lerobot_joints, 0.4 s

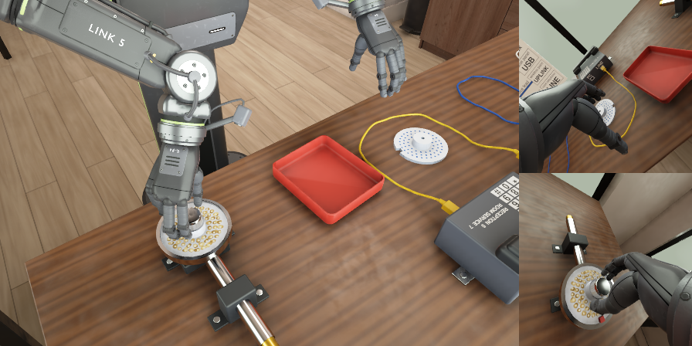R joints 127 25 -136 114 78 -72 126, 514 -162 83, 0 0 -100, 75 -67 0, 47, tips 12 9 105, 20 69 105, 5 69 105, -8 34 56, -18 33 50. L joints 87 79 -76 143 65 -81 65, 405 245 128, 0 0 -100, -100 0 0, 81, tips 13 10 103, 18 -89 104, 3 -90 105, -11 -90 102, -24 -88 86. Torso joints 564. Camera 883 -216 538, -63 29 -72, 46 89 -4
{"right_j1.pos": 127.0, "right_j2.pos": 25.0, "right_j3.pos": -135.7, "right_j4.pos": 113.7, "right_j5.pos": 77.8, "right_j6.pos": -72.2, "right_j7.pos": 126.0, "right_grip.pos": 59, "right_thumb_x.pos": 12.4, "right_thumb_y.pos": 9.4, "right_thumb_z.pos": 104.6, "right_index_x.pos": 20.2, "right_index_y.pos": 69.3, "right_index_z.pos": 105.2, "right_middle_x.pos": 5.2, "right_middle_y.pos": 69.3, "right_middle_z.pos": 105.3, "right_ring_x.pos": -8.3, "right_ring_y.pos": 33.5, "right_ring_z.pos": 55.8, "right_little_x.pos": -18.1, "right_little_y.pos": 33.1, "right_little_z.pos": 50.1, "left_j1.pos": 86.5, "left_j2.pos": 79.0, "left_j3.pos": -75.7, "left_j4.pos": 143.2, "left_j5.pos": 64.9, "left_j6.pos": -80.9, "left_j7.pos": 65.3, "left_grip.pos": 100, "left_thumb_x.pos": 12.7, "left_thumb_y.pos": 10.4, "left_thumb_z.pos": 103.3, "left_index_x.pos": 17.7, "left_index_y.pos": -89.1, "left_index_z.pos": 104.2, "left_middle_x.pos": 3.4, "left_middle_y.pos": -89.6, "left_middle_z.pos": 105.2, "left_ring_x.pos": -10.5, "left_ring_y.pos": -90.1, "left_ring_z.pos": 102.1, "left_little_x.pos": -23.7, "left_little_y.pos": -87.9, "left_little_z.pos": 85.7, "t1.pos": 563.9}

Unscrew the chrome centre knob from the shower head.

{"right_j1.pos": 127.0, "right_j2.pos": 24.7, "right_j3.pos": -135.4, "right_j4.pos": 113.0, "right_j5.pos": 78.5, "right_j6.pos": -72.6, "right_j7.pos": 125.6, "right_grip.pos": 13, "right_thumb_x.pos": 12.8, "right_thumb_y.pos": 28.1, "right_thumb_z.pos": 103.3, "right_index_x.pos": 20.3, "right_index_y.pos": 54.2, "right_index_z.pos": 105.3, "right_middle_x.pos": 5.2, "right_middle_y.pos": 53.9, "right_middle_z.pos": 104.4, "right_ring_x.pos": -8.3, "right_ring_y.pos": 33.6, "right_ring_z.pos": 56.0, "right_little_x.pos": -17.6, "right_little_y.pos": 33.1, "right_little_z.pos": 49.4, "left_j1.pos": 86.5, "left_j2.pos": 78.9, "left_j3.pos": -75.7, "left_j4.pos": 143.2, "left_j5.pos": 64.9, "left_j6.pos": -80.9, "left_j7.pos": 65.3, "left_grip.pos": 100, "left_thumb_x.pos": 12.7, "left_thumb_y.pos": 10.4, "left_thumb_z.pos": 103.3, "left_index_x.pos": 17.7, "left_index_y.pos": -89.1, "left_index_z.pos": 104.2, "left_middle_x.pos": 3.4, "left_middle_y.pos": -89.6, "left_middle_z.pos": 105.2, "left_ring_x.pos": -10.5, "left_ring_y.pos": -90.1, "left_ring_z.pos": 102.1, "left_little_x.pos": -23.7, "left_little_y.pos": -87.9, "left_little_z.pos": 85.7, "t1.pos": 563.9}
